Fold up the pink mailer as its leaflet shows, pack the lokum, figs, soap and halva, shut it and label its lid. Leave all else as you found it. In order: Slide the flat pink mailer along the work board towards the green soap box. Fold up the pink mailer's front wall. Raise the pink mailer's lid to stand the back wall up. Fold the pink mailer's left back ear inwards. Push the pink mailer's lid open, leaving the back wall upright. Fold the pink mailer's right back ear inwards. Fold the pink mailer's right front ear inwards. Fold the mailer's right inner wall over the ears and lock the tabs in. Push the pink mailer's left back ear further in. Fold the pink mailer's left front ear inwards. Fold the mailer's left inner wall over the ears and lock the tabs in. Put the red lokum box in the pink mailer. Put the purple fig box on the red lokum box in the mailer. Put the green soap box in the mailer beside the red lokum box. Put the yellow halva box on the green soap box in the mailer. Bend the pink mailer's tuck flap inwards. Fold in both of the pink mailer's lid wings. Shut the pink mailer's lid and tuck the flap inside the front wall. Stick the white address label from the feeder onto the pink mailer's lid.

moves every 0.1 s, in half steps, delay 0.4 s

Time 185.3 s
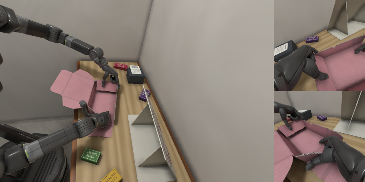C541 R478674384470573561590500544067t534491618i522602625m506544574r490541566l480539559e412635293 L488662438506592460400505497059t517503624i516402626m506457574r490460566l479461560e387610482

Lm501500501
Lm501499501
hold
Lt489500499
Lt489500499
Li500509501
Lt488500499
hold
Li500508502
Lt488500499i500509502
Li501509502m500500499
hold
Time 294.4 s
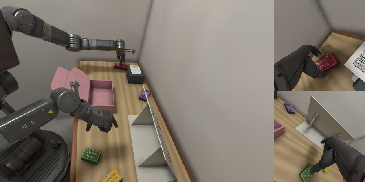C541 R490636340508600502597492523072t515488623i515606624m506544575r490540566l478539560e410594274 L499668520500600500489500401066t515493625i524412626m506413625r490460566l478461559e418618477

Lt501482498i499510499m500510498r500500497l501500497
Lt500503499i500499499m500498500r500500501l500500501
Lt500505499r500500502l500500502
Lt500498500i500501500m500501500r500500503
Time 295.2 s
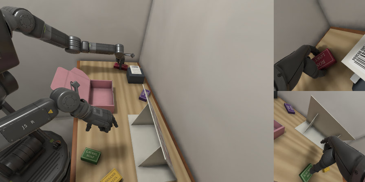C541 R490636340508600502597492523072t515488623i515606624m506544575r490540566l478539560e410594274 L499673520501600500489500401058t515490624i523416625m506416625r490460565l479461559e418619475

Lr500500497l500500498
L499494498t501478496l500500498
L497476499r500500497l500500498
L497454499
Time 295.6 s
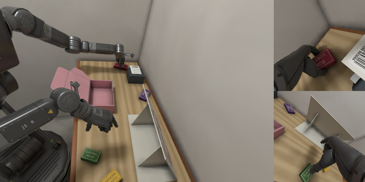C541 R490636340508600502597492523072t515488623i515606624m506544575r490540566l478539560e410594274 L499673520501600500489500401052t515486624i523418625m507418625r490460562l479461556e418619475

L497446499r500499497l500499498
L499450498
L497468499
Lr499499499l500499499
hold
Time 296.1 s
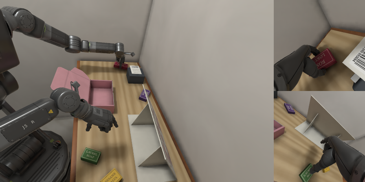C541 R490636340508600502597492523072t515488623i515606624m506544575r490540566l478539560e410594274 L499668520501600500489500401052t515486624i523418625m507418625r490460559l479461554e417618477

hold
L497462495500502500500t502478496r500499499l500499499
L495430487500510500500e490478524
L489422463500532500500
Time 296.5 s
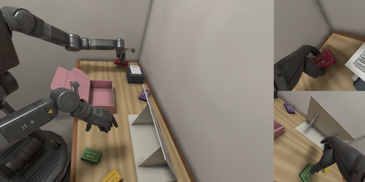C541 R490636340508600502597492523072t515488623i515606624m506544575r490540566l478539560e410594274 L499663521501600500489500401052t515486624i523418625m507418625r490459557l478459552e417617478

L480440438500552500500
L477462424500564500500
L477482419500570500500
L477496419498572501500
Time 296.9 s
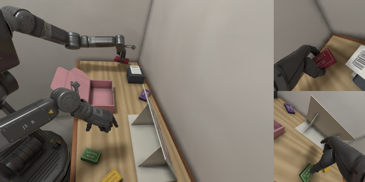C541 R491636340508600502597492523072t515488623i515606624m506544575r490540566l478539560e410594274 L498653517501600500479500402052t516486624i523418625m507418625r490458556l478458551e414614482

L477498419498570501500
L478496421500570500500
L480496420499570498500
L479498418497570499500e459496508
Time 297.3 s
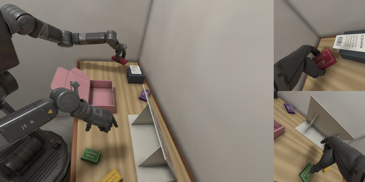C541 R490636340508600502597492523072t515488623i515606624m506544575r490540566l478539560e410594274 L493648501500600500436500423052t516486624i523418625m507418625r490458556l478458551e400617485

L477498419498570501500e465490510
L477498419500570500500e473488510
L480496420499570498500
L480498420497570499500
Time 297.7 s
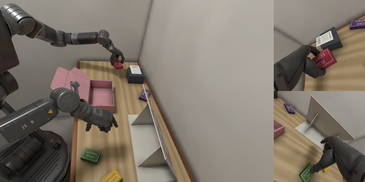C541 R490636340508600502597492523072t515488623i515606624m506544575r490540566l478539560e410594274 L489648485500600500407500463052t516486624i523418625m507418625r490458556l478458551e390618486

L479496418498570501500
L479498418500570500500
L479496418500570500500
L480498420498568501500
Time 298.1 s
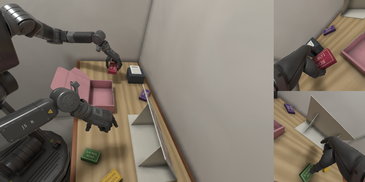C541 R490636340508600502597492523072t515488623i515606624m506544575r490540566l478539560e410594274 L484648468500600500401500513052t516486624i523418625m507418625r490458556l478458551e386615488

L480496420498570501500
L480498420497570499500
L479500418497570499500
L481508417498570501500
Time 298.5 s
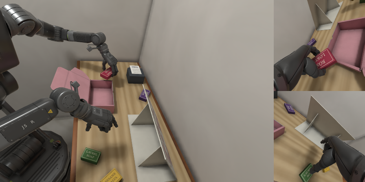C541 R490636340508600502597492523072t515488623i515606624m506544575r490540566l478539560e410594274 L480648452500600501419500559052t516486624i523418625m507418625r490458556l478458551e389611490

L482522424500566500500
L486550444500550500500
L491574466498530501500
L496582484
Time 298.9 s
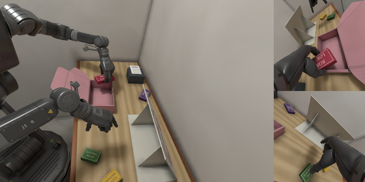C541 R490636340508600502597492523072t515488623i515606624m506544575r490540566l478539560e410594274 L475649435500600500458500591052t516486624i523418625m507418625r490458556l478458551e398607491

L498578492
L499554498499500498500
L497532499
L499510498
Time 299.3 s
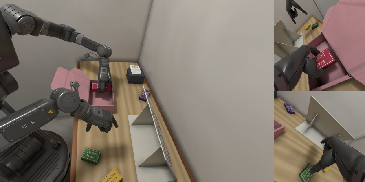C541 R490636340508600502597492523072t515488623i515606624m506544575r490540566l478539560e410594274 L473665427499600500482500598052t516486624i523418625m507418625r490458556l478458551e405610488

L497502499
hold
hold
hold
